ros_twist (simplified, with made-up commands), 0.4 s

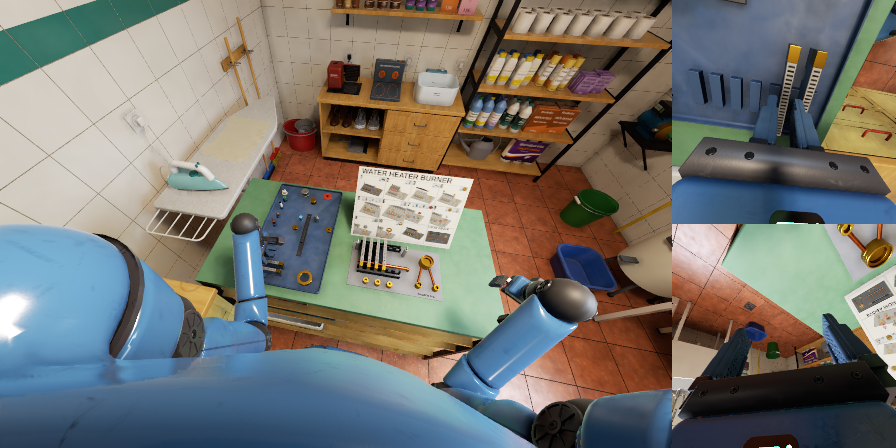R 389 -410 1107, 37 -23 -90, 53 85 1, 94. L 405 367 943, 0 0 -100, -100 -4 0, 20. Base. Camera 100 16 1718, 55 13 -82, 23 -97 0

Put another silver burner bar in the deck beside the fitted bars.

right_twist: {linear: {x: 0.000, y: 0.000, z: 0.000}, angular: {x: 0.00, y: 0.00, z: 0.00}}
right_gripper: {position: 0.094}
left_twist: {linear: {x: 0.000, y: -0.001, z: -0.061}, angular: {x: 0.00, y: 0.00, z: 0.02}}
left_gripper: {position: 0.020}
cmd_vel: {linear: {x: 0.000, y: 0.000}, angular: {z: 0.000}}
